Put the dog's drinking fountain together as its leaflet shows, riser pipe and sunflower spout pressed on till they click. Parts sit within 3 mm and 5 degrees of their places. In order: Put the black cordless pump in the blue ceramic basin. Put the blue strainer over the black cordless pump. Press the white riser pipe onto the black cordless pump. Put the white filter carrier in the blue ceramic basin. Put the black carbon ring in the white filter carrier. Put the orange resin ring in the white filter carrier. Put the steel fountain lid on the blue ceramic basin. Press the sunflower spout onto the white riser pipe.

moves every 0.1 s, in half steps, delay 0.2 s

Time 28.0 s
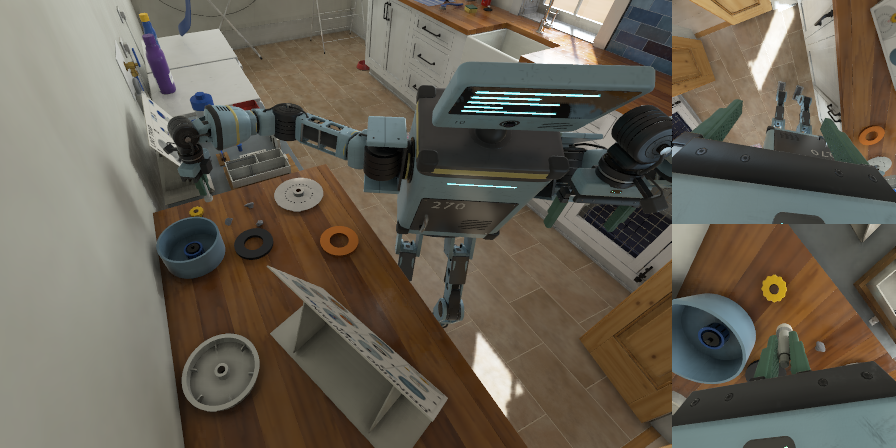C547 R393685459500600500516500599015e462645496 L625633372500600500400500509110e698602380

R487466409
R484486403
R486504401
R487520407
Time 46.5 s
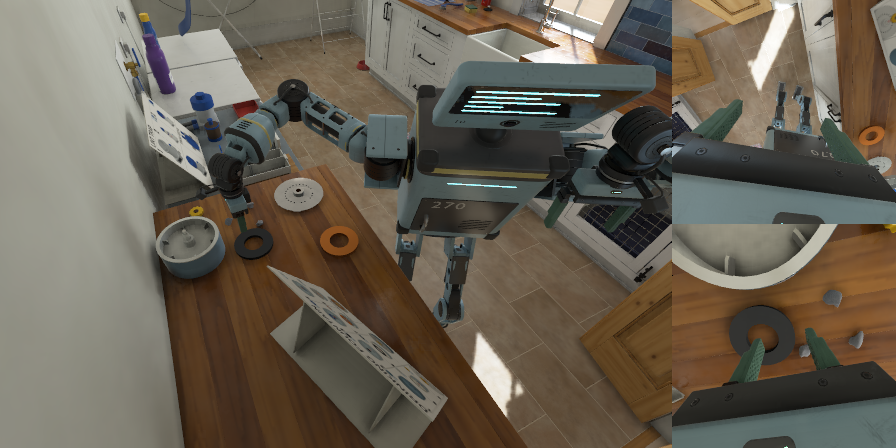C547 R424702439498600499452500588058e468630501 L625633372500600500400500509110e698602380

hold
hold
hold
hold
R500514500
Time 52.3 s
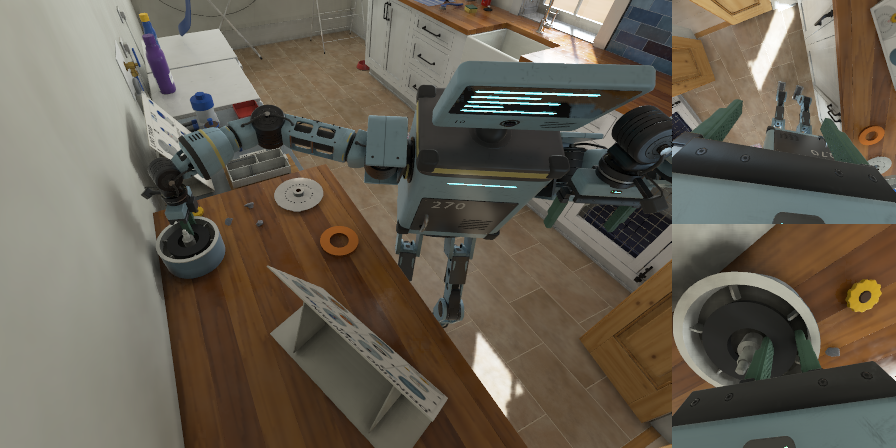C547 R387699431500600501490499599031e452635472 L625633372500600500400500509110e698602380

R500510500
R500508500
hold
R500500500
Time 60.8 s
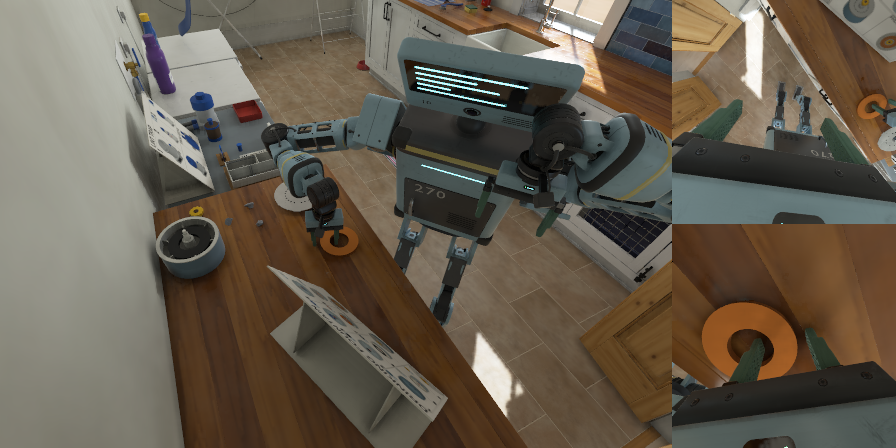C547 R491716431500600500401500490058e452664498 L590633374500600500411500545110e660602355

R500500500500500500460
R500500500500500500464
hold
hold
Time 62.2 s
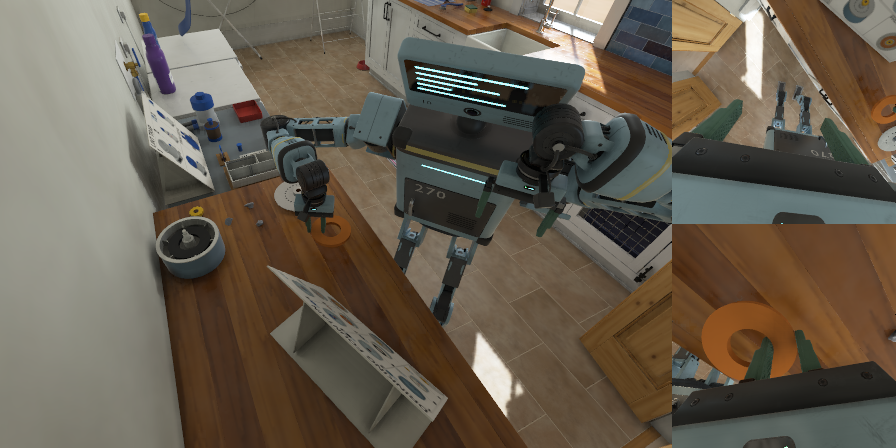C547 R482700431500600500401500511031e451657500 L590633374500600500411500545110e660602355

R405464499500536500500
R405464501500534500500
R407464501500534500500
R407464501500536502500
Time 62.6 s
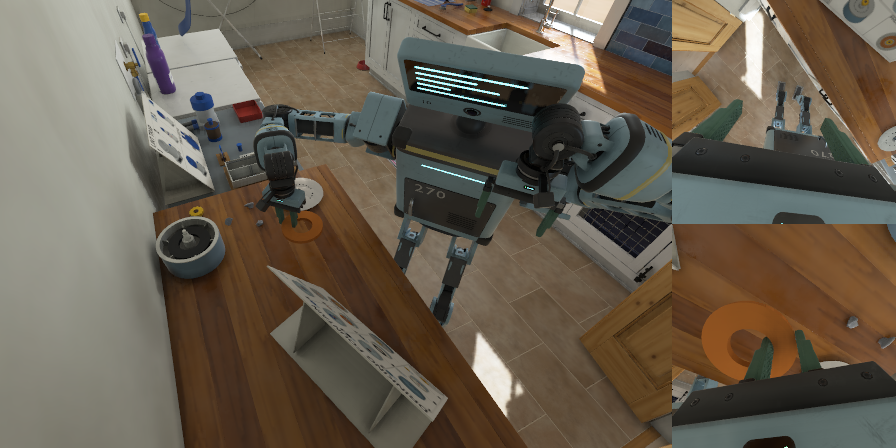C547 R460692431501600500407501538031e452651506 L590633374500600500411500545110e660602355

R407464499500536502500
R405464499500536500500e492502475
R405464499500536500500e492502469
R405466499500536502500e493510465
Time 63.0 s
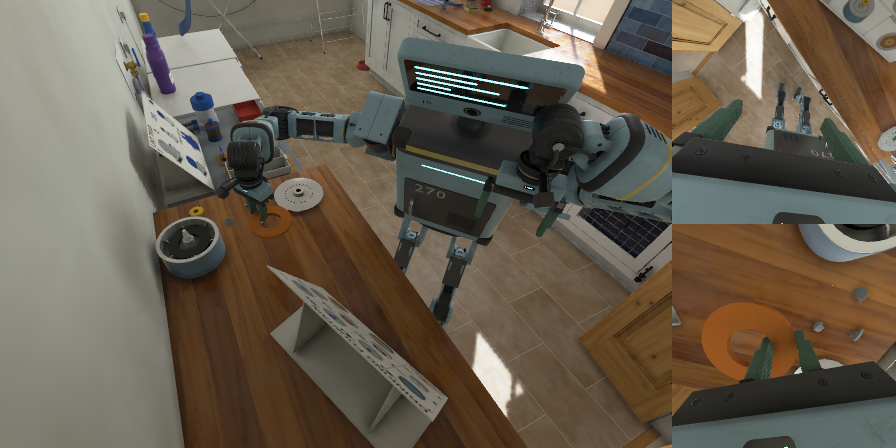C547 R440684431501600500421501561031e452651505 L590633374500600500411500545110e660602355

R405472499500534502500
R403480500500534502500e491498453
R403488500500536502500e491486453
R401490498498536502500e492480447
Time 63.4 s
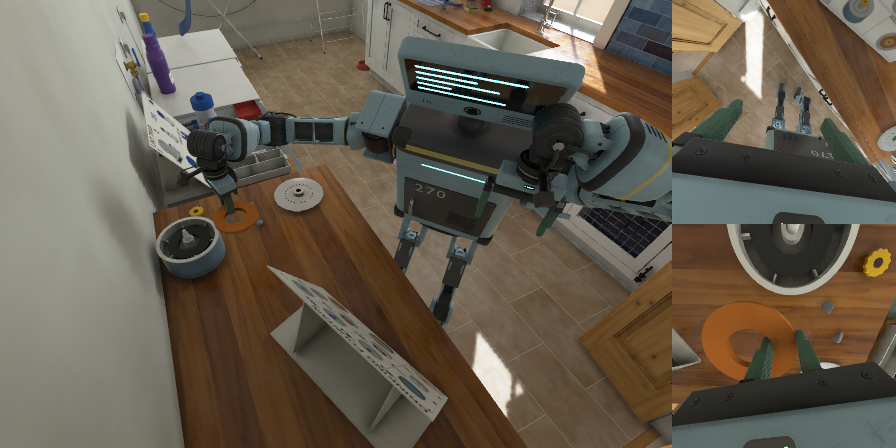C547 R418678432502600500441501580031e450652497 L590633374500600500411500545110e660601355

R405494497498532502500e496478442
R411498498500530502500e498476432
R425510498502530502500
R441524496501530504500
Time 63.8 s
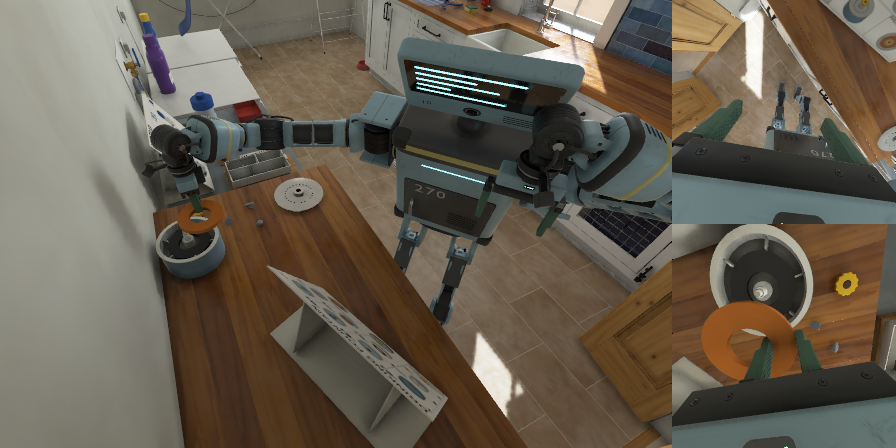C547 R397676432502600499464501593031e449648485 L590633374500600500411500545110e660602355

R461534497501524504500
R484536498500516502500
R498526498500508502500
R500512498
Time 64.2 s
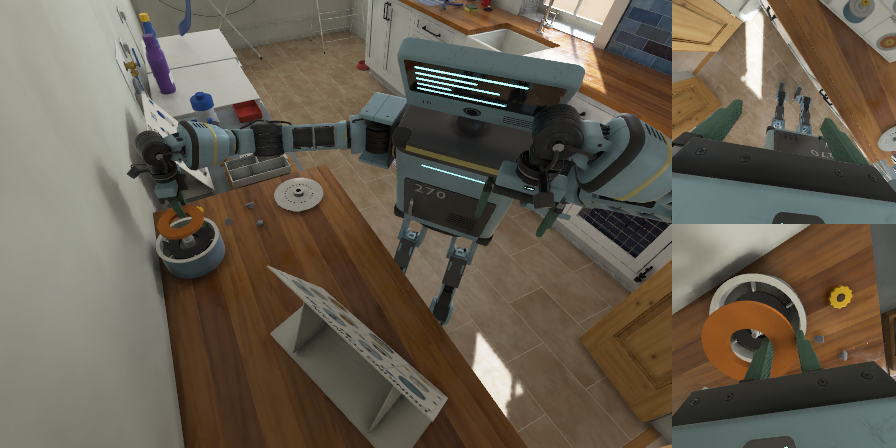C547 R386681432501600500483500599031e449645473 L590633374500600500411500545110e660602355

hold
hold
hold
hold
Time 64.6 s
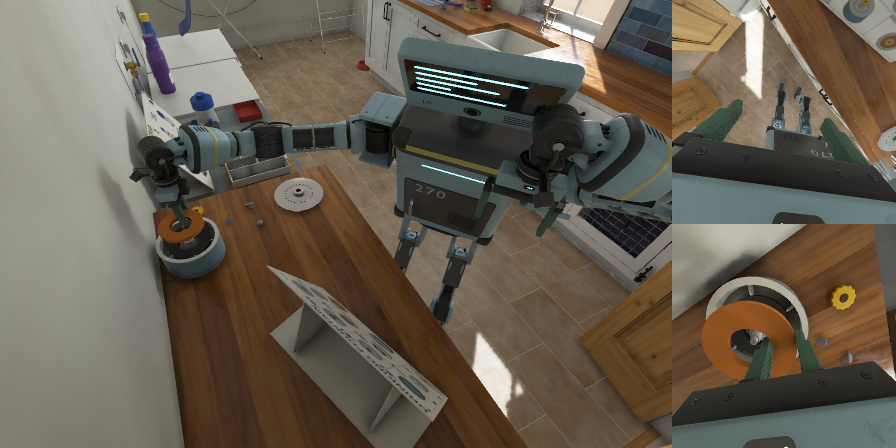C547 R386684431500600500485500599031e449647473 L590633374500600500411500545110e660602355

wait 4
R503520495502500500500
R505540493502500502500
R501546496502500502500
R500540498
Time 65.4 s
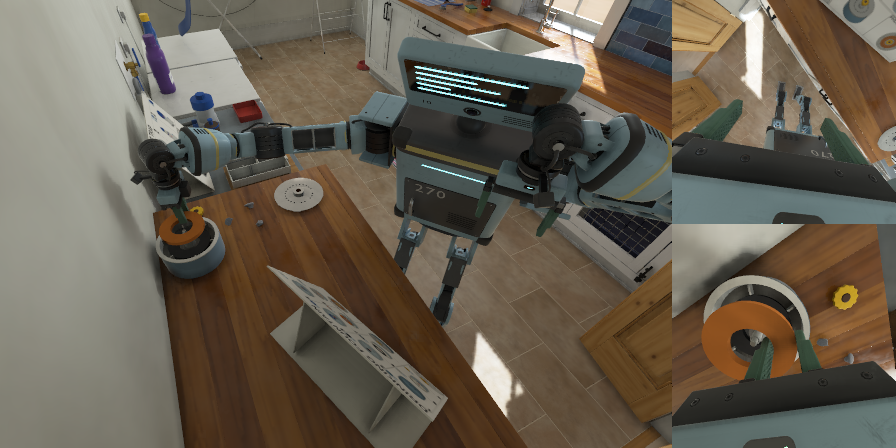C547 R387687431500600501485499599031e449648473 L590633374500600500411500545110e660602355

R500524500
hold
hold
hold
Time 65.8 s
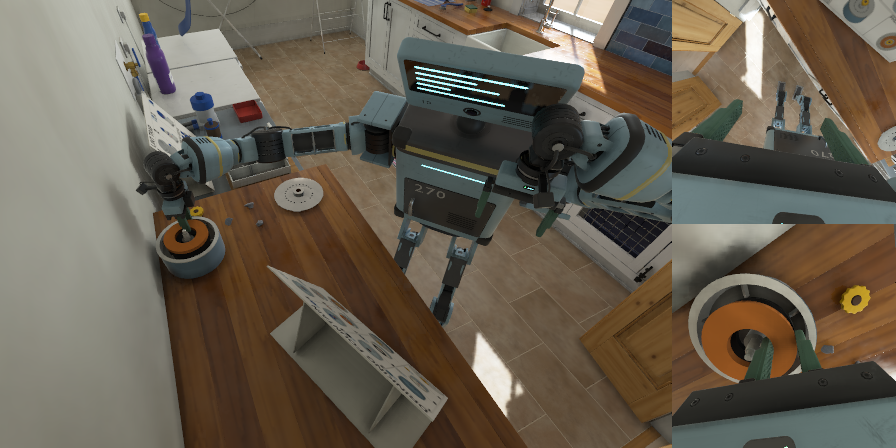C547 R387694431499600502485498599031e449652474 L590633374500600500411500545110e660602355

hold
R500502500
R500506500
R500510500
R500510500
R500510500
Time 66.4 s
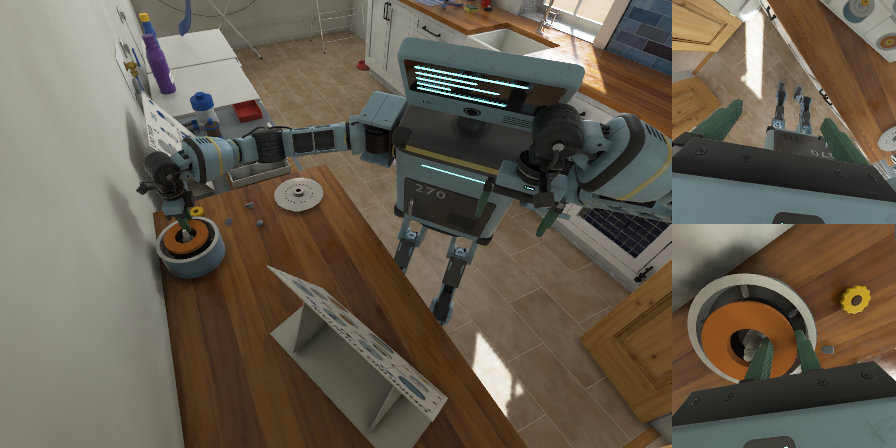C547 R387694431499600501485498599031e449652475 L590633374500600500411500545110e660602355

R500510500
R500510500
R500510500
R500510500
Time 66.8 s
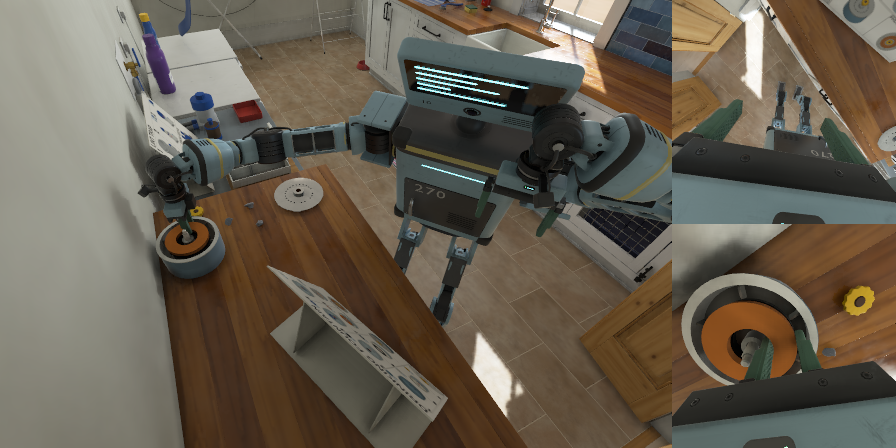C547 R387697431499600501485498599031e449653475 L590633374500600500411500545110e660602355

R500510500
R500508500
hold
hold
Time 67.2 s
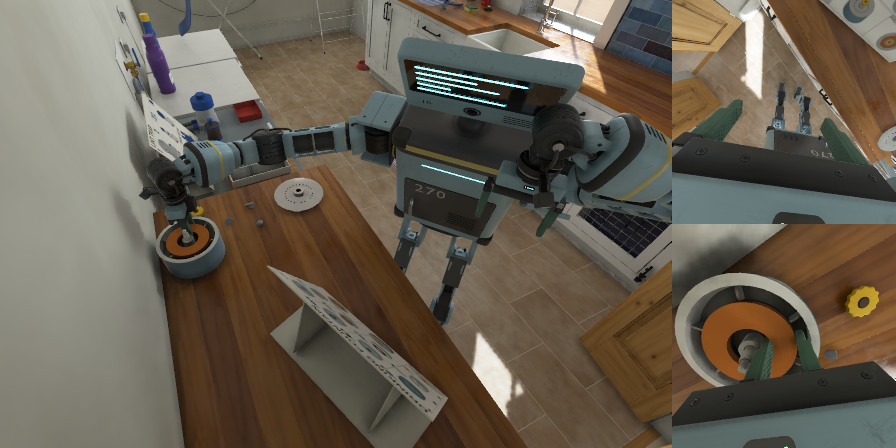C547 R387699431500600501485499599031e449654475 L590633374500600500411500545110e660602355

R500506500
hold
hold
R500502500500500500510
R500498500500500500506
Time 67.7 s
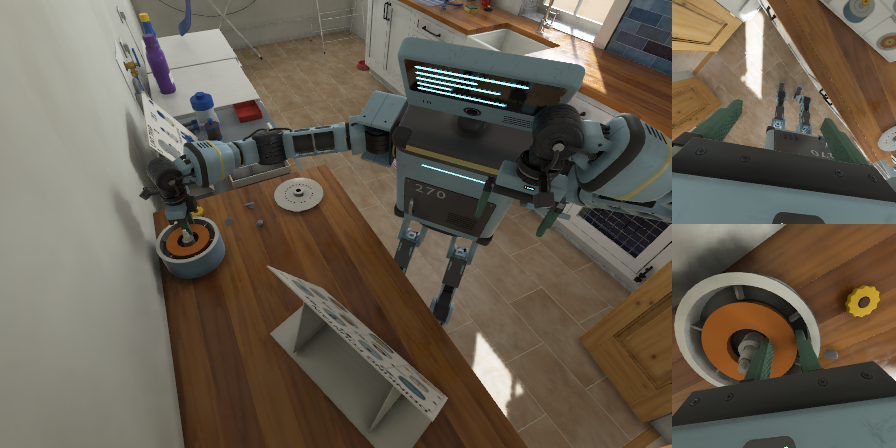C547 R387699431500600501485499599031e449654475 L590633374500600500411500545110e660602355

R500480498
R500458498
R500440500
R500430498500504502500
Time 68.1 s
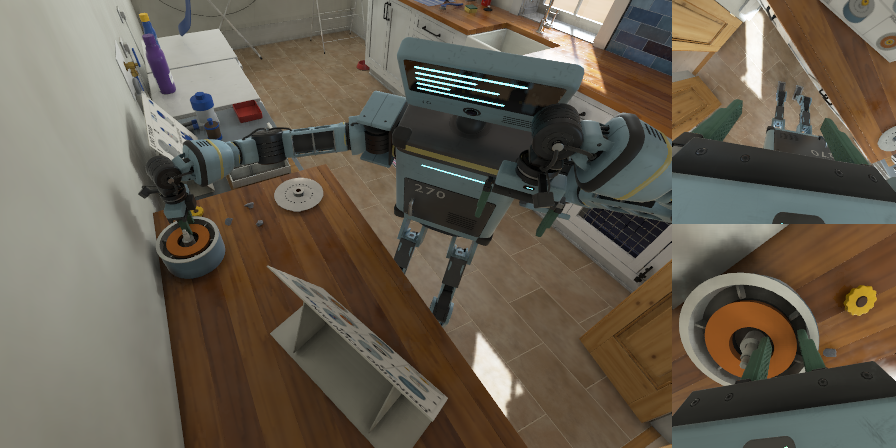C547 R387696431500600501485499599037e449653475 L590633374500600500411500545110e660602355

R500440488499514510500
R503458475498520516533
R503476463499522518500
R504488457498522516500
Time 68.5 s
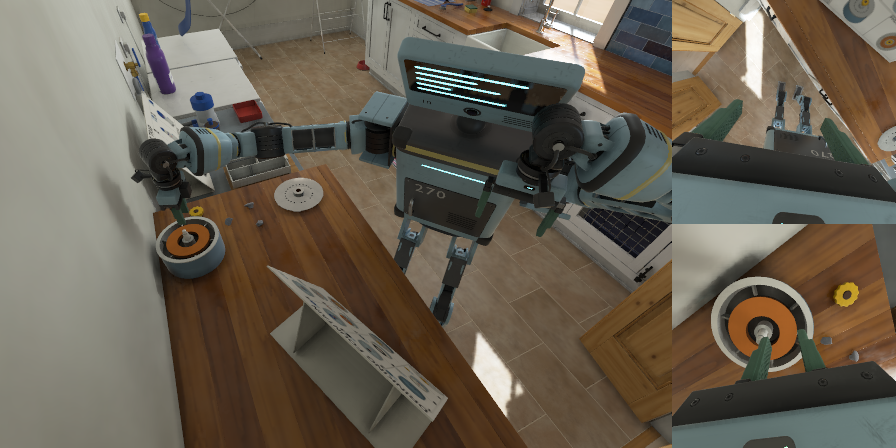C547 R387683428495600501492499600037e449648474 L590633374500600500411500545110e660602355

R505496463498516512500
R503498475499510508500
R500498488
hold
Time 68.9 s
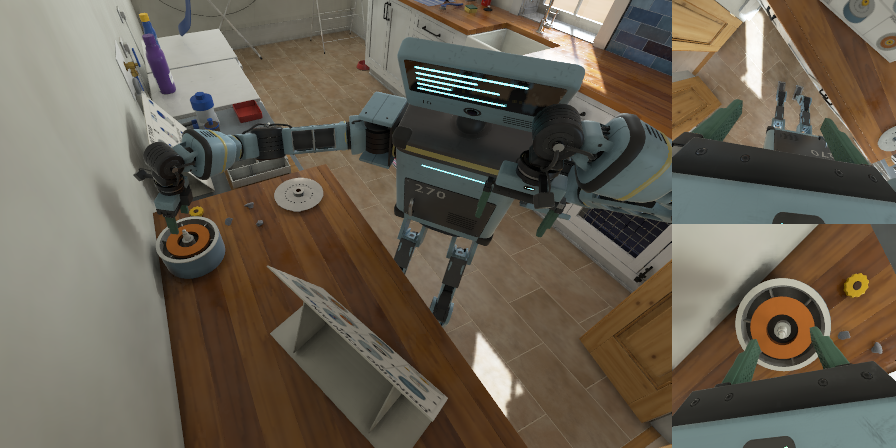C547 R388680421483599501506500600070e449648473 L590633374500600500411500545110e660602355

R500500500498500500500
hold
hold
hold
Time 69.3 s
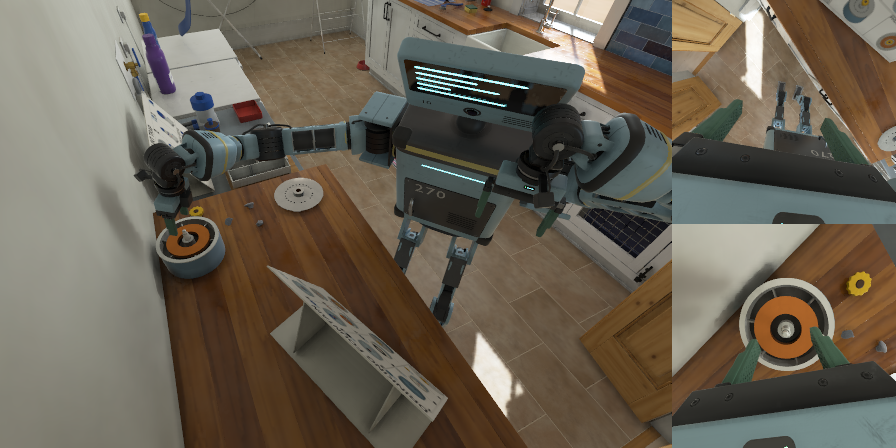C547 R388680419482598501507500600070e449648472 L590633374500600500411500545110e660602355

R516500514500508500500
R535498533500516500500
R552498551500524500500
R565498561500530498500
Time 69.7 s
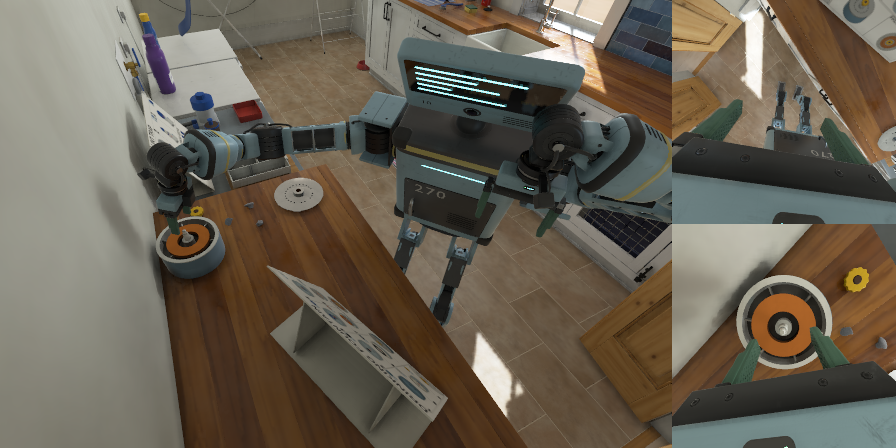C547 R390680421482598502511500599070e449649475 L590633374500600500411500545110e660602355

R572498567500534498500
R572498569502536498500
R574498568502536498500
R574500568500534498500
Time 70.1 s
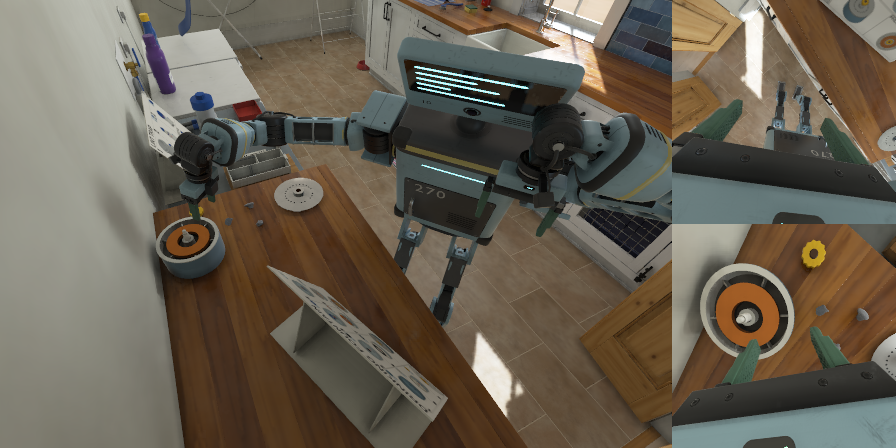C547 R404680435482598505534501594070e449650494 L590633374500600500411500545110e660602355

R574504568500534498500
R574508568500536498500
R572516567499536496500
R572524565501536496500
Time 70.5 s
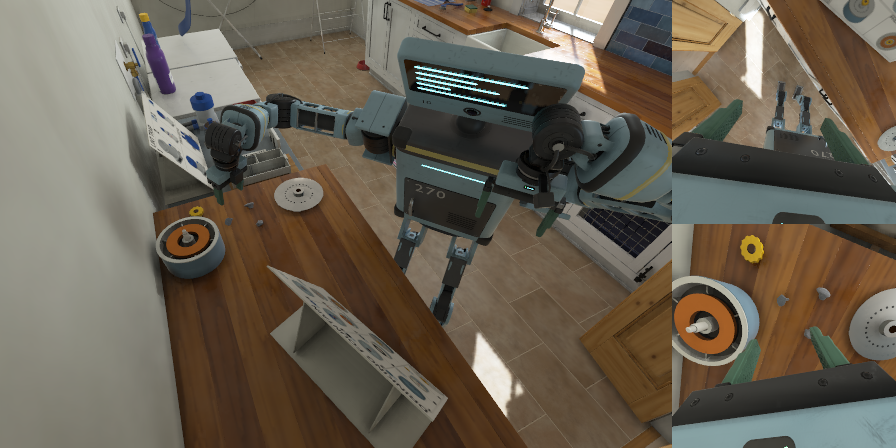C547 R420680450484598510557501582070e454644513 L590633374500600500411500545110e660602355

R569530563502536498500e543470565
R569534563500534498500e550472566
R569538563500534498500
R567540561500536498500
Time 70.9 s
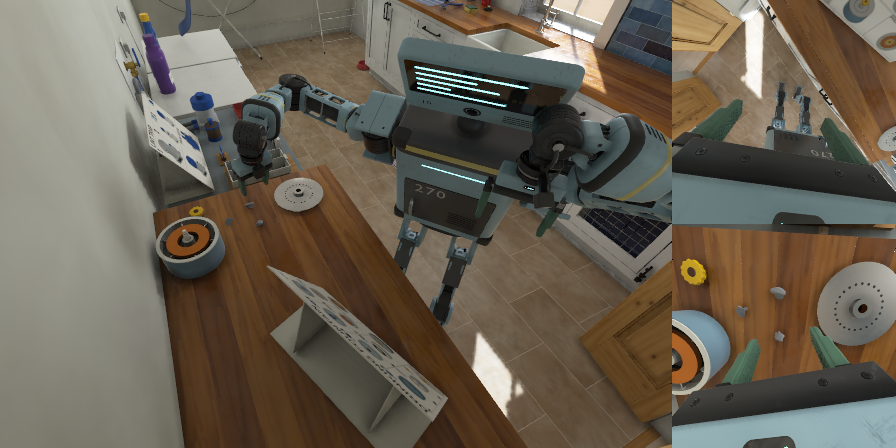C547 R436685464488598514577501564070e464636528 L590633374500600500411500545110e660602355

R567542559500536498500
R567542559500534498500
R563540558500532498500e557482543
R558534552500530498500e554486537
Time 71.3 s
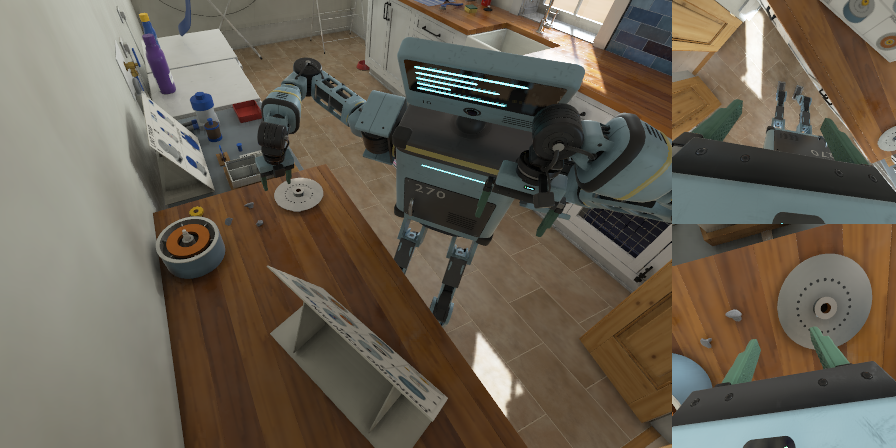C547 R451694477492598516591500541070e475629541 L590633374500600500411500545110e660602355

R548528542500524500500e542488528
R534520529500518500500
R518510514
R505504505
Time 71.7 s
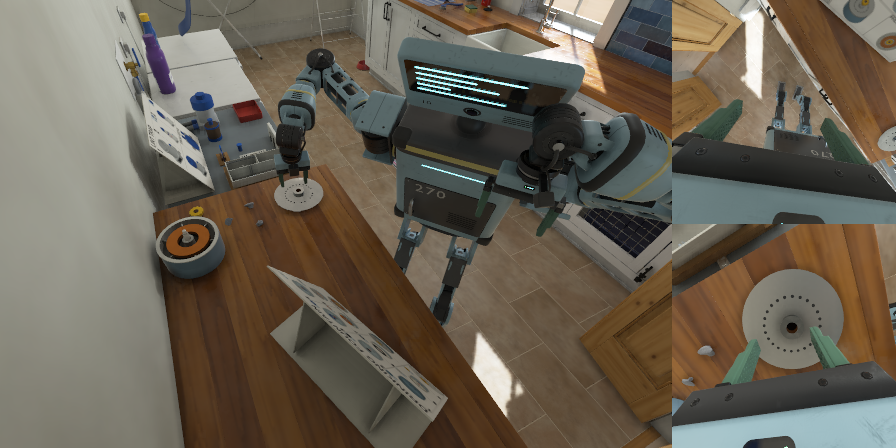C547 R463701488496598517598501521070e487626549 L590632374500600500411500545110e660602355

hold
hold
hold
R500514502
R501530504
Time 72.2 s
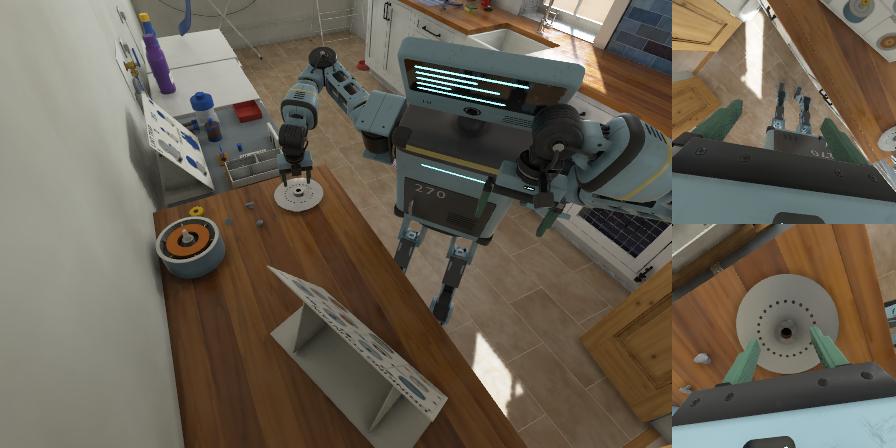C547 R464702489497598517598500519070e489625550 L590633374500600500411500545110e660602355

R501536504
R501536504
R502534502
R502526500
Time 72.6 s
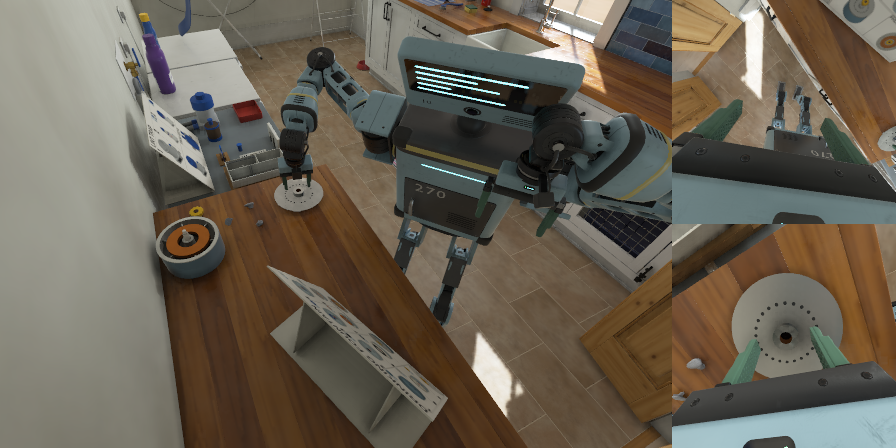C547 R464707490497598517598500519070e488625549 L590633374500600500411500545110e660602355

R500514500
hold
hold
R500500500500500500460
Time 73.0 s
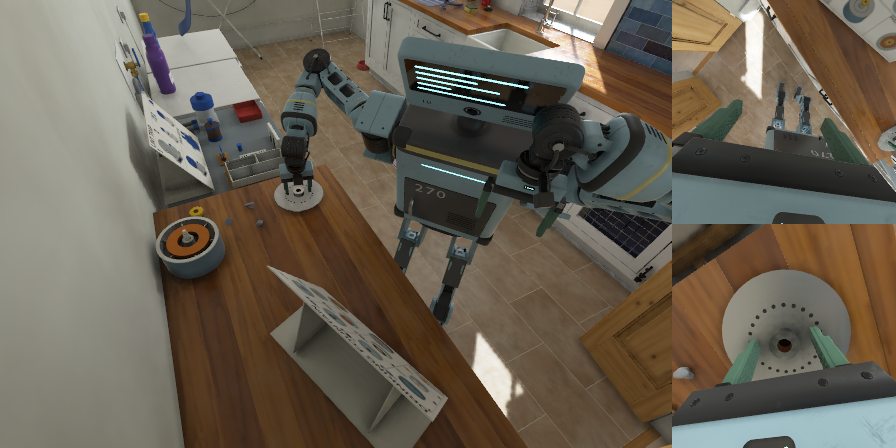C547 R465713490497598517598500519070e486626548 L590633374500600500411500545110e660602355

R500500500500500500460
R500500500500500500460
R500500500500500500460
R500500500500500500463
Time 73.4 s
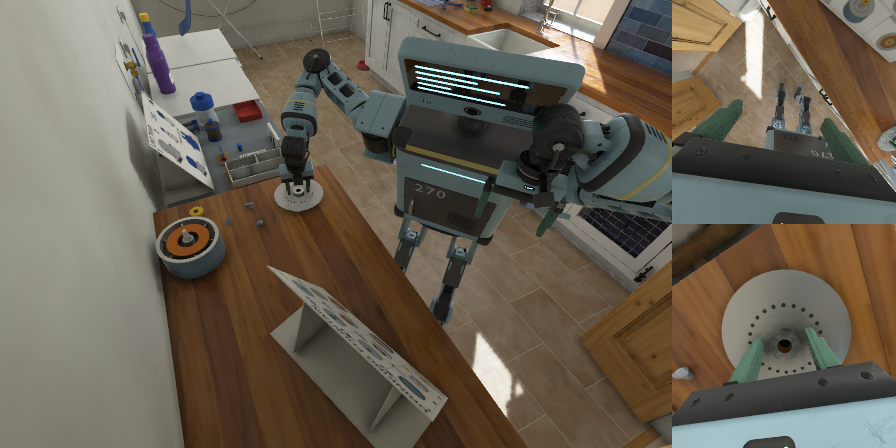C547 R465713490497598517598500519051e486626548 L590633374500600500411500545110e660602355

hold
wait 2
R500476500
R498452498500496500500e520498511
R486436488500484500500e511502507
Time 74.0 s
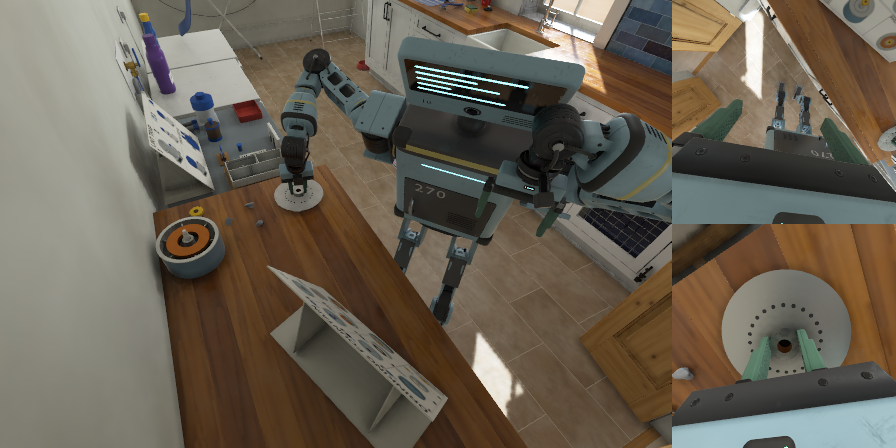C547 R465713490497598517598500519037e486626548 L590633374500600500411500545110e660602355

R470432474500472500500e491504495
R449442453500468500500e460512475
R431456437500468500500e435522457
R424462432502468500500e428526446
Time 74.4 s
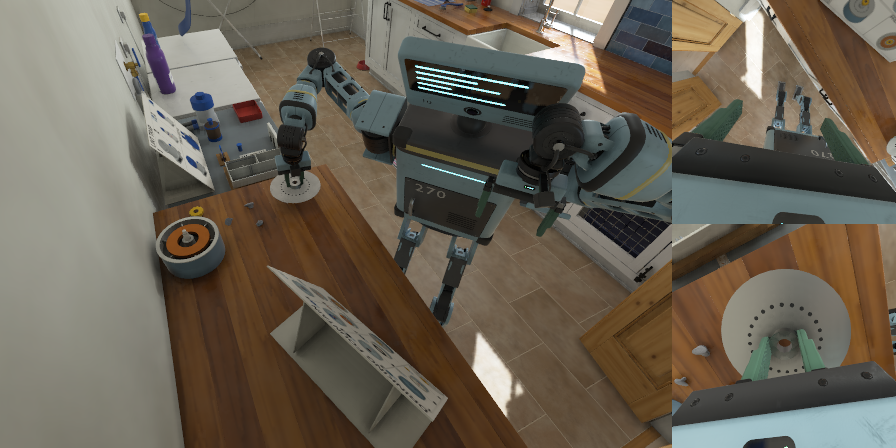C547 R461700487495599516595500530037e487625549 L590633374500600500411500545110e660602355

R424462432500468502500e434528445
R424462432500466502500e437532442
R424462432500466500500e441534440
R423464430500468500500e442538429
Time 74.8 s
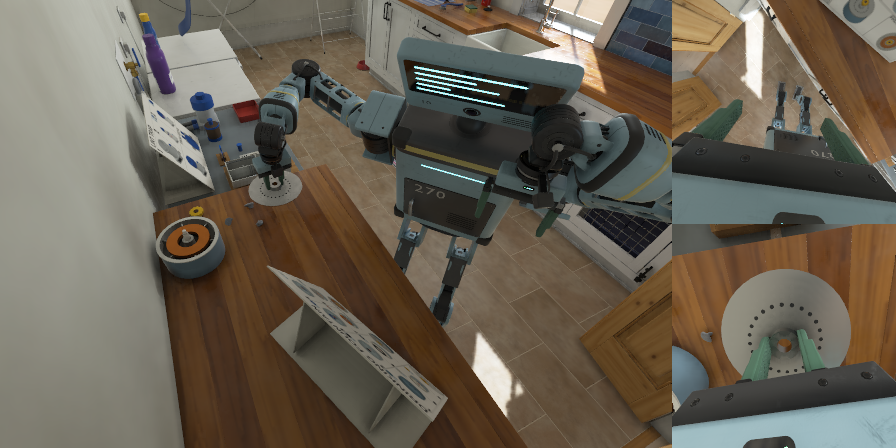C547 R445691473491598515585499553037e473631538 L590633374500600500411500545110e660602355

R423462430500468502500e447538427
R423462430498466502500e451542424
R426464432500466502500
R423466430500468502500
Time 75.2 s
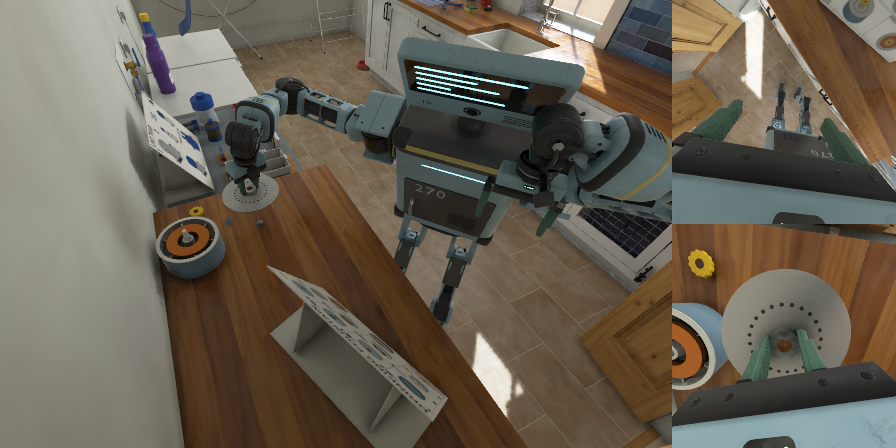C547 R428683457488599512569499573037e460639523 L590633374500600500411500545110e660602355

R421472428500468502500
R419478427498468502500
R419486427498466502500
R421492428501468504500
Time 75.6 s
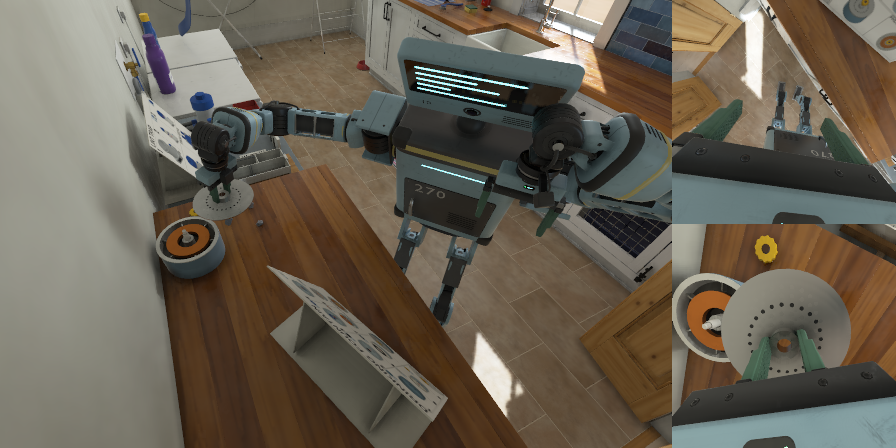C547 R411676442486599509548499588037e451648502 L590633374500600500411500545110e660602355

R423498430501468504500
R435512441501468504500
R449528455499472504500
R468536476499480504500
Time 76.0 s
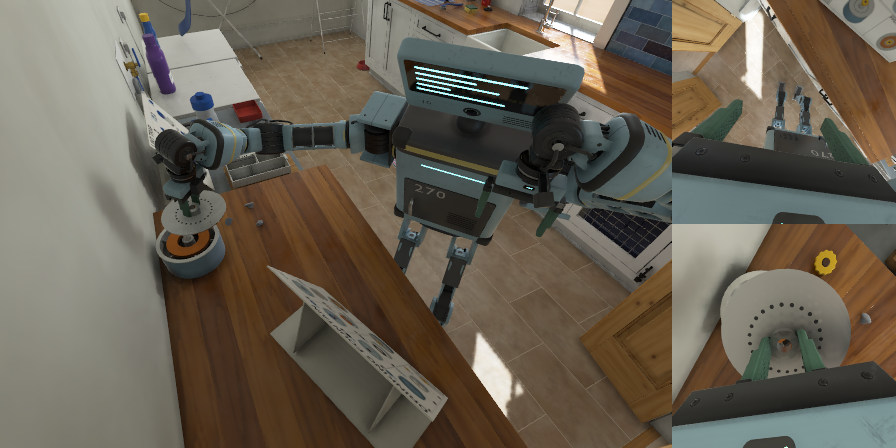C547 R394675426485599505524499597037e449649478 L590633374500600500411500545110e660602355

R487536494500488502500
R496522501500494502500
hold
hold
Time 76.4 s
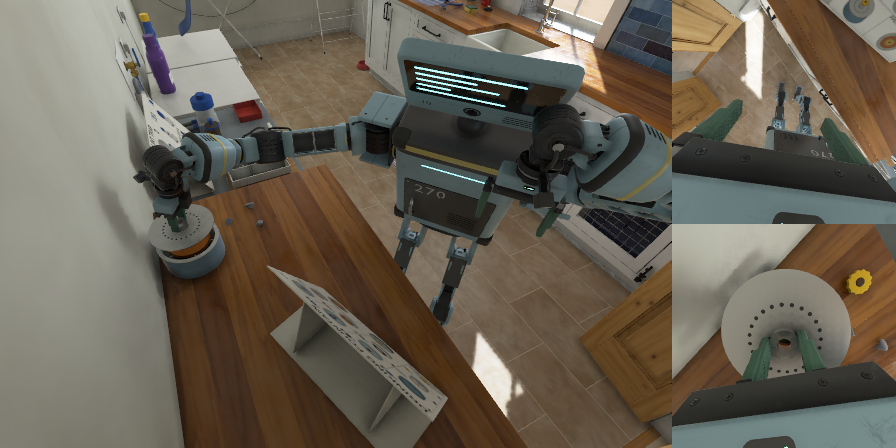C547 R388682419484599502508499600037e449650470 L590633374500600500411500545110e660602355

R500500500
R500504500
R500508498
R500510498
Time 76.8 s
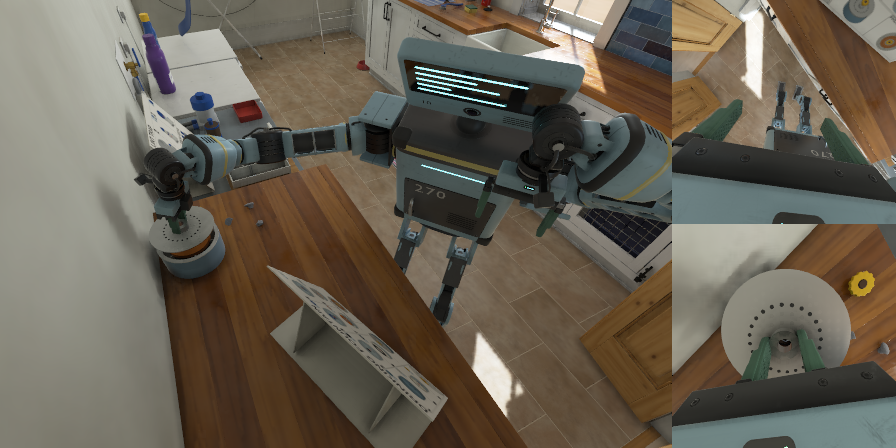C547 R387683419483599502507499600037e449650471 L590633374500600500411500545110e660602355

R500510500
R500510500
R500510500
R500510500
